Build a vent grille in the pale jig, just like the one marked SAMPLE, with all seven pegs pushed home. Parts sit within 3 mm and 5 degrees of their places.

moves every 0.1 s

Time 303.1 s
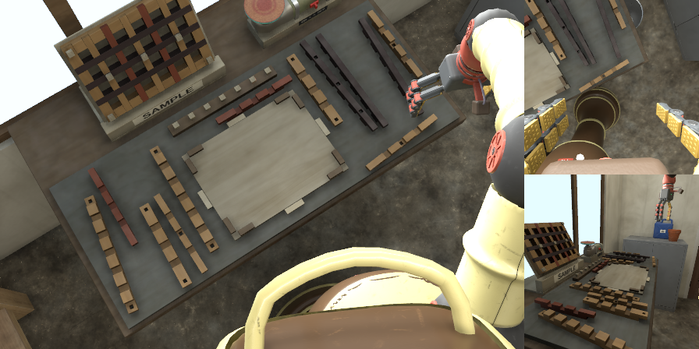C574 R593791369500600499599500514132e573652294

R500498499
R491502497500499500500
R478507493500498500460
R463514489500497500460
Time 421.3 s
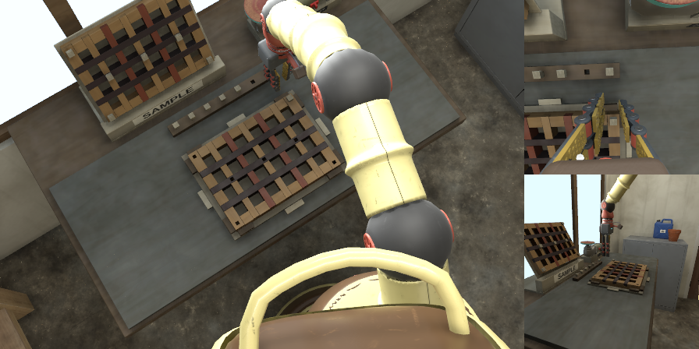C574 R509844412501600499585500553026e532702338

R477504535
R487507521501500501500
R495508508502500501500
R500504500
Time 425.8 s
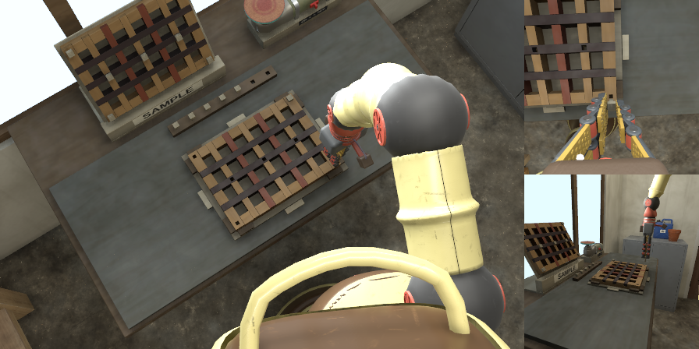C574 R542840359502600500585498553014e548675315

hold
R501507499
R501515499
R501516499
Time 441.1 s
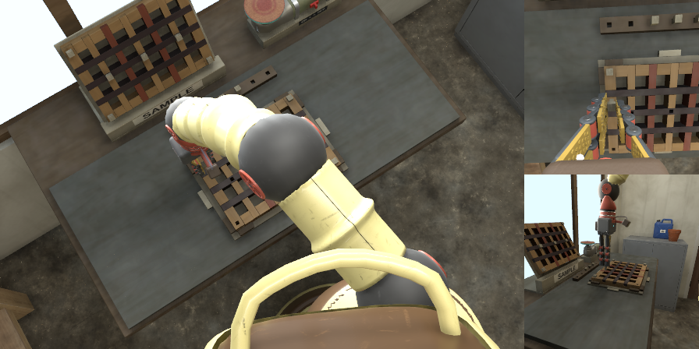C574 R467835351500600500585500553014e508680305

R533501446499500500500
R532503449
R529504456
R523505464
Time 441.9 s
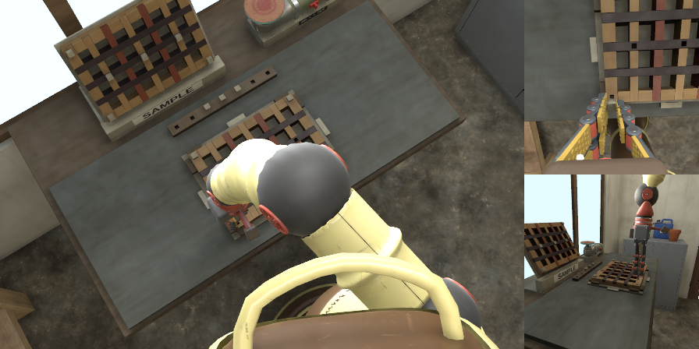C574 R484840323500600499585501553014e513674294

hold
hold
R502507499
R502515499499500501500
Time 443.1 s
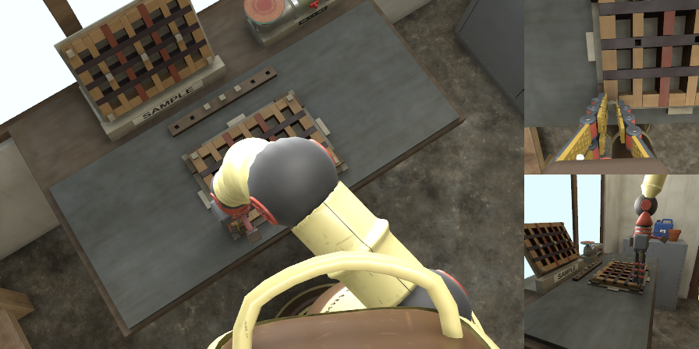C574 R484848322499600498585502553014e510680298

R500506500
R501506499
R501503499
hold
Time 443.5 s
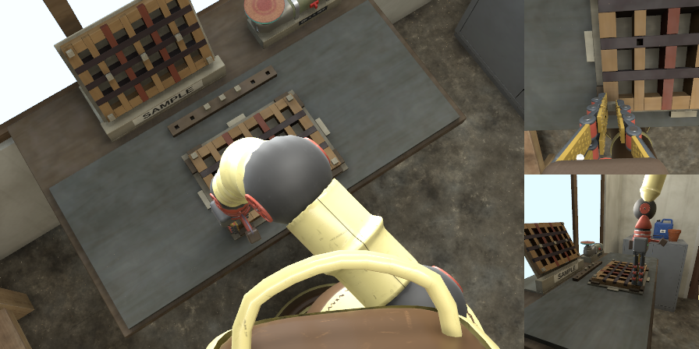C574 R484851323499600498585502553014e508683299

hold
R501499499500500500514
R501499499500500500509
hold
hold
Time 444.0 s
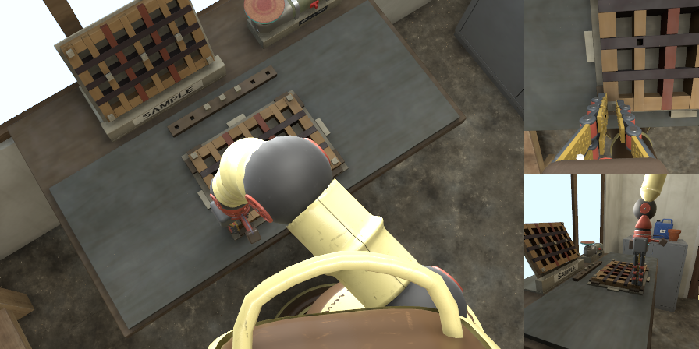C574 R484851323499600498585502553014e508683299

hold
hold
hold
hold
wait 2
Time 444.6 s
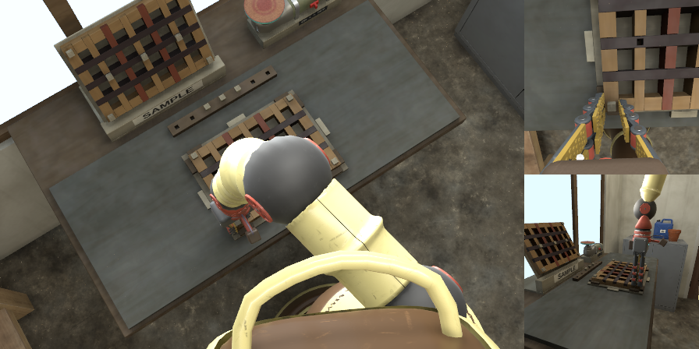C574 R484851322499600498585502553023e508683299

R500486503
R498475510500500500503
R493475529
R489484546
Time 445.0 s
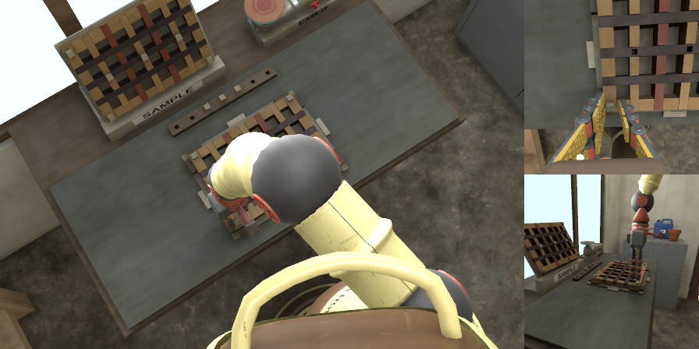C574 R482844328499600498585502553023e511678299

R486491558
R484493562501500499500
R484495561
R485496560
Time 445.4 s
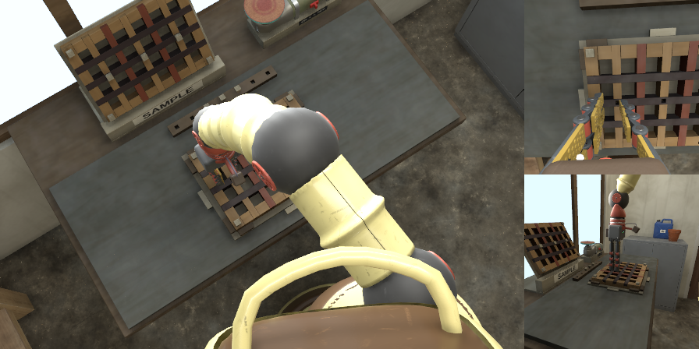C574 R476842353500600498585501553026e511684309

R486498559
R485499560502499500500
R485502559
R486504557
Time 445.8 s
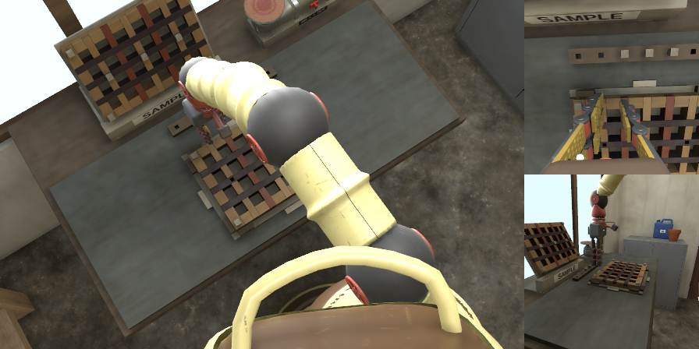C574 R469842379500600498585500553026e509695321

R488506549
R490507539
R495509523
R498510510
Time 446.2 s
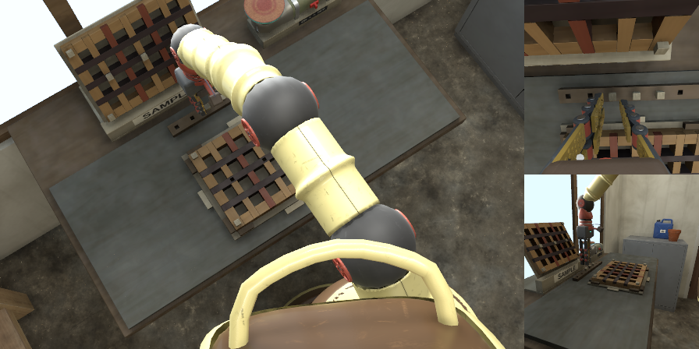C574 R465846396501600499585500553026e507707330

R500506501
hold
hold
hold
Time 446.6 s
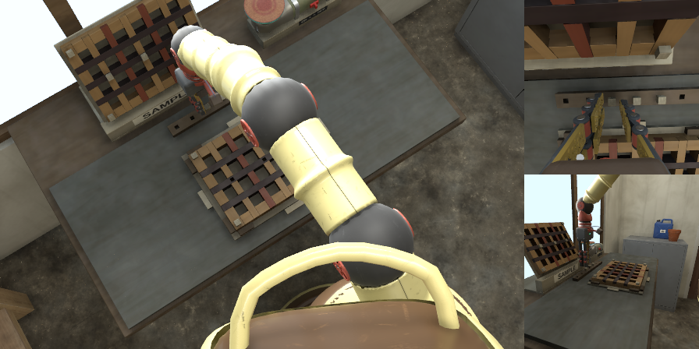C574 R465848397500600499585500553026e507708330

R502505499
R502510499
R502511499
R501507500500500500474
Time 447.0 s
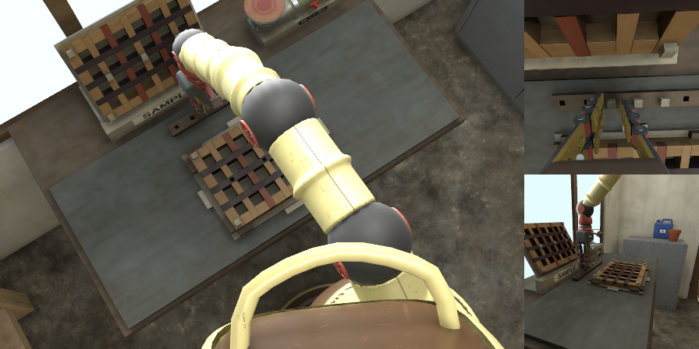C574 R465852397500600499585500553026e506711331

R501504499
hold
R501499499
R501498499
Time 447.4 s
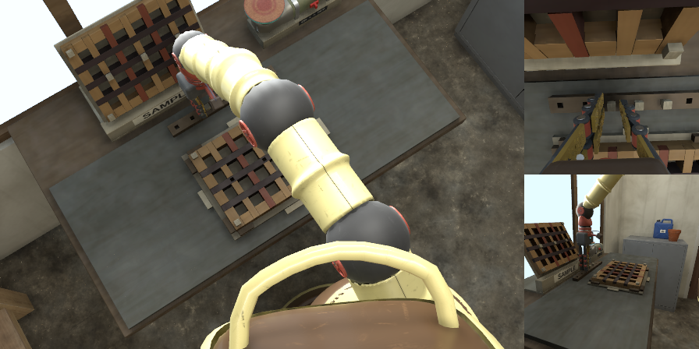C574 R465854397500600499585500553024e506712331

hold
hold
hold
hold
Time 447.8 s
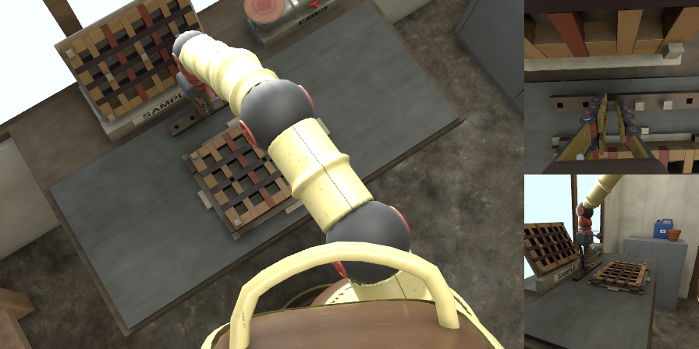C574 R465854397500600499585500553014e506713331

R501490499
R501480499
R501469499
R503465495
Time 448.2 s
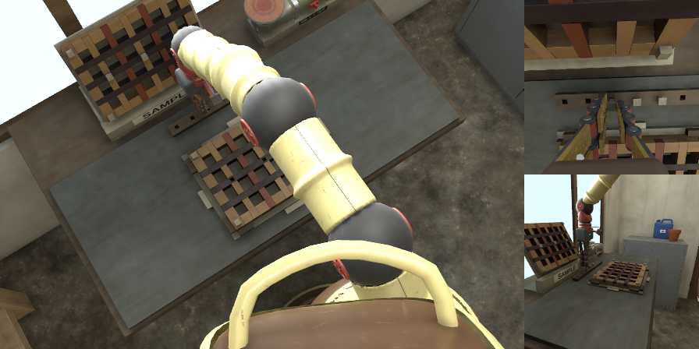C574 R465847397500600500585500553014e507708330

R508466478
R515472459
R519481444
R521489439
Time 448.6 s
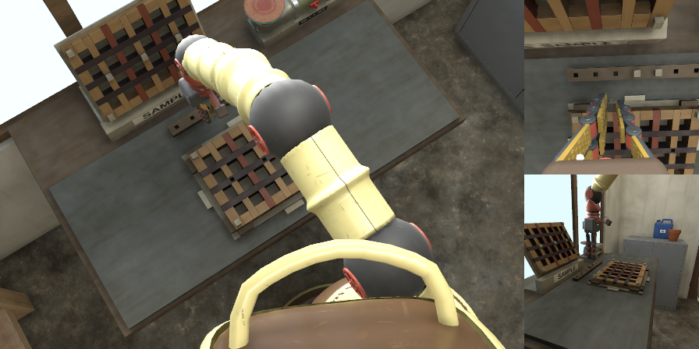C574 R469836383500600500585500553014e511691320

R522497437
R522501440
R519504447
R516506457
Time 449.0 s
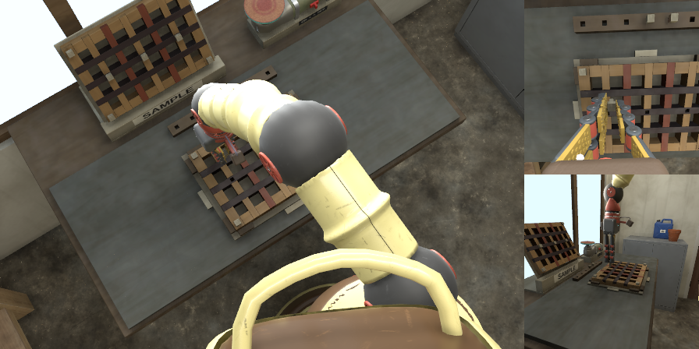C574 R478836358500600500585500553014e514681309

R511508470
R507509482
R504505492
hold
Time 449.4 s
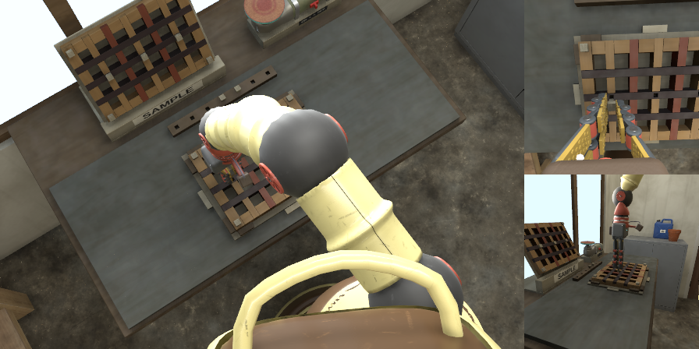C574 R481840349500600499585500553014e513680307

hold
R501498498
hold
hold
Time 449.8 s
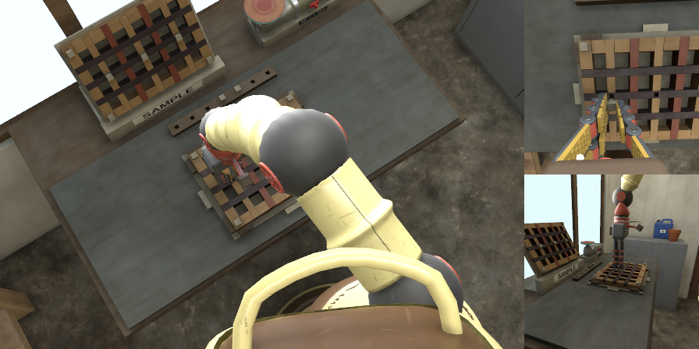C574 R481840349500600499585500553014e513680307

R501498498
hold
hold
hold
R501507500
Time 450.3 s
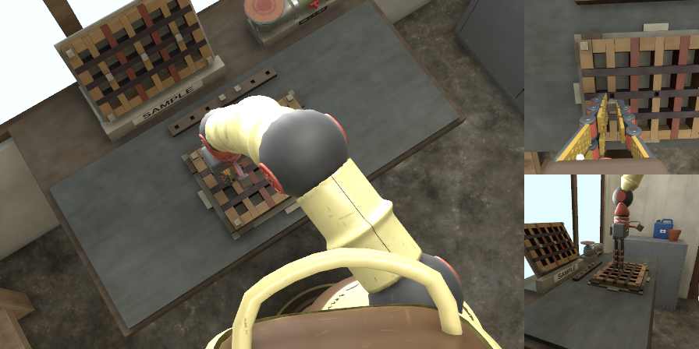C574 R481840349500600499585500553014e513680306

R501515500
R502516499
R501510500
R501506499
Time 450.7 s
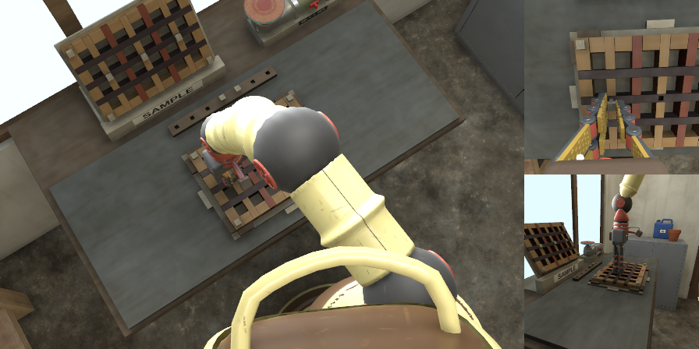C574 R481846349500600499585500553014e511685309

R501506498
R501506499
R501506499
R501506499
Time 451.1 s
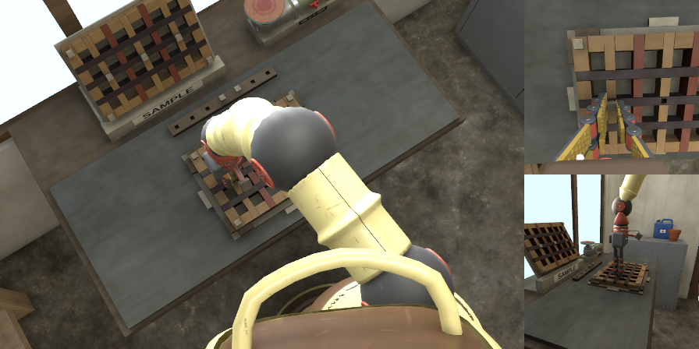C574 R481849349500600499585500553014e510687310

R501506499
R501503499
hold
hold
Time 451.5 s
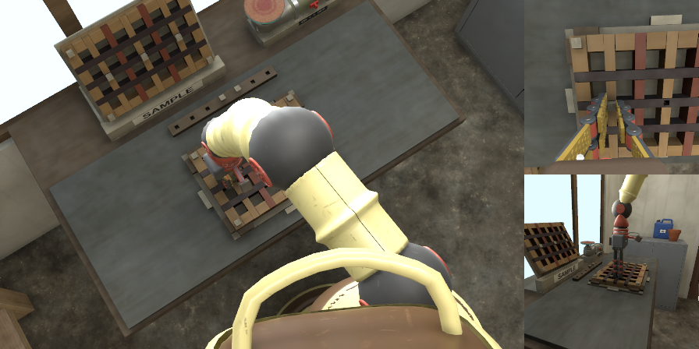C574 R481851349500600499585500553014e510688311

R501499499500500500515
R501499499500500500509
hold
hold
hold
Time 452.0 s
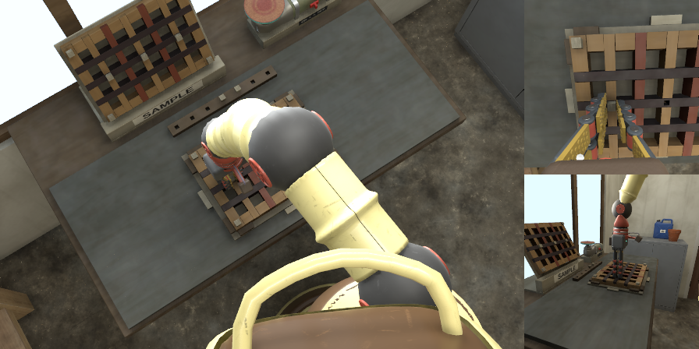C574 R481851349501600499585500553019e510689311

hold
R502498499
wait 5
R501498500
hold
hold
hold
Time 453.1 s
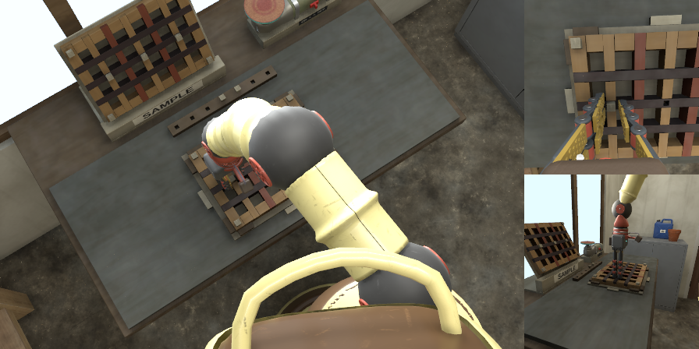C574 R481851349500600499585500553023e510689311

R501483502
R500470508500500500503
R497469530
R495480551
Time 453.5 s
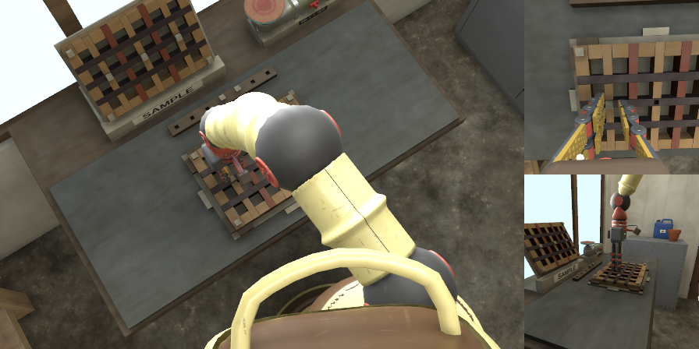C574 R480843354500600500585500553023e513684310

R493489567
R492495570
R492500568
R493502565
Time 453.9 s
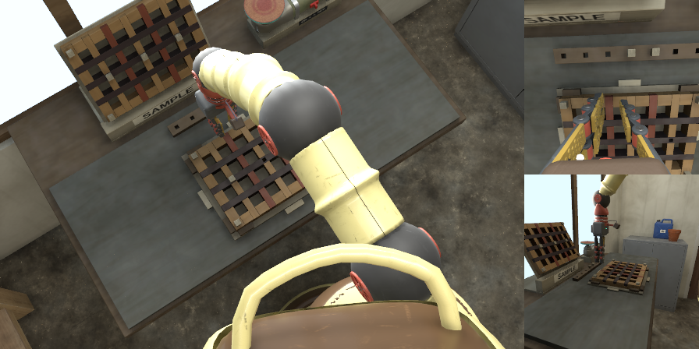C574 R476841383501600498585500553026e513693323

R495506556
R496510545
R498514526
R499515509502500501500
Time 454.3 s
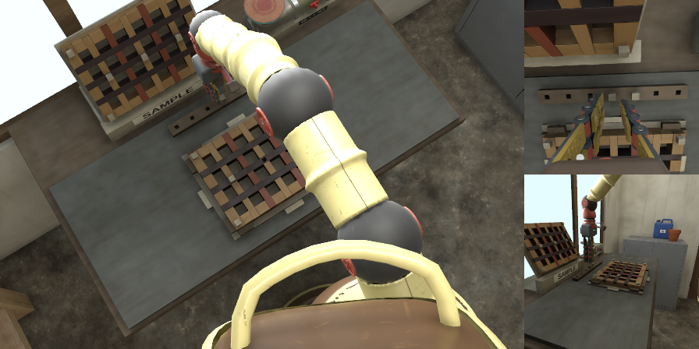C574 R475846403501600498585500553026e512707333

R500509499
R501502498
hold
hold
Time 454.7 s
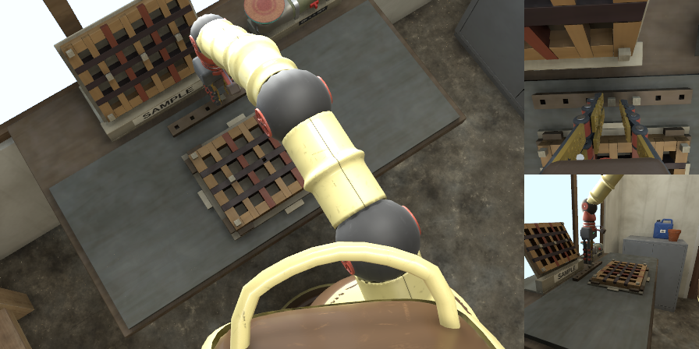C574 R474848403500600499585500553026e512709333

hold
hold
R501504499
R501509498
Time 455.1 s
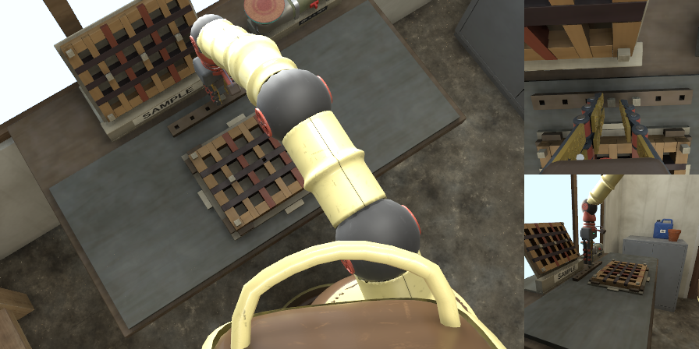C574 R474849403500600499585500553026e512709334

R501511498
R501507500501501500474
R501504499
R501501499500500500500
